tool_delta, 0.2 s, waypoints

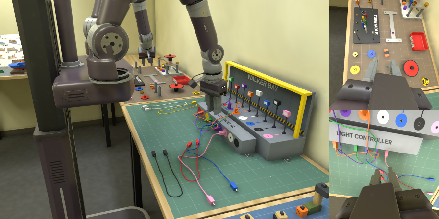R 188 386 935, 11 99 8, 59 0 -81, 24. L -105 344 1575, -1 78 62, 100 -3 6, 36. Base. Camera 531, 0 38 92, 100 1 0

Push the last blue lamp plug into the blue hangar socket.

R474488495507496469512 L500501500
